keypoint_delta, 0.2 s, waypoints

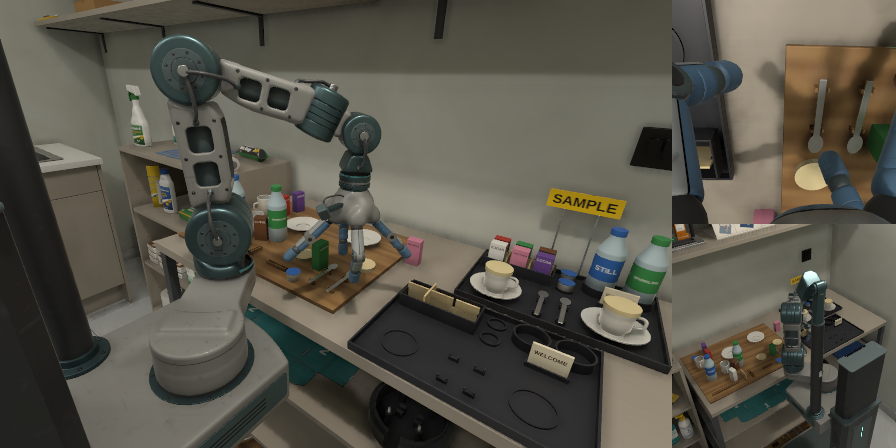R 36 349 630, -3 100 -2, -16 1 99, 94, tips 0 -55 157, 124 0 138, 0 58 158, -124 0 138. Base. Camera 1319, 1 39 92, 100 -3 0

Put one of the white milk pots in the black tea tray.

R459502513499500521505500478t500512500i500500500m500488500r500500500 B500500500
